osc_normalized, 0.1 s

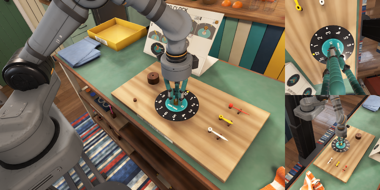R 516 -110 948, 0 0 -100, -86 -51 0, 21. Base. Camera 152 -400 1452, 41 58 -70, 72 -68 -14

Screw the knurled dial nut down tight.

[-0.001, 0.002, -0.001, 0.000, 0.000, -0.333, 1.00, 0.000, 0.000, 0.000]
